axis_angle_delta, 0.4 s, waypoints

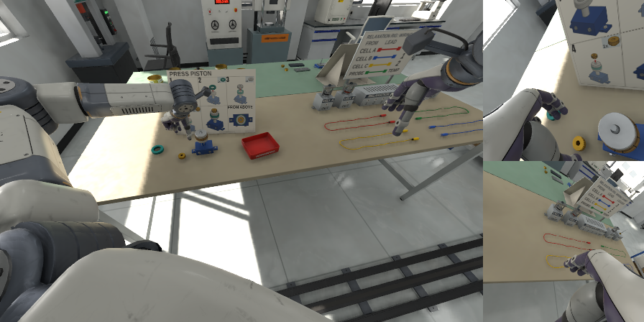R 593 -195 1138, 0 0 -100, 100 0 0, 96, tips 15 -12 123, 21 106 124, 4 106 125, -13 107 122, -28 104 102. L 515 445 952, 0 0 -100, -31 -95 0, 62, tips 15 -9 124, 24 -85 125, 6 -85 125, -10 -40 66, -22 -40 59. Head 22 49. Camera 122 29 1372, 61 25 -75, 37 -93 0

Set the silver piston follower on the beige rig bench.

right position: 0.0 0.0 0.0; rotation: 0.18 0.04 -0.98 0.1
left position: 5.3 -4.4 -0.9; rotation: 0.00 0.02 -1.00 13.4; thumb: 0.0 0.0 0.0; index: 0.0 0.0 0.0; middle: 0.0 0.0 0.0; ring: 0.0 0.0 -0.1; little: 0.0 0.0 0.0
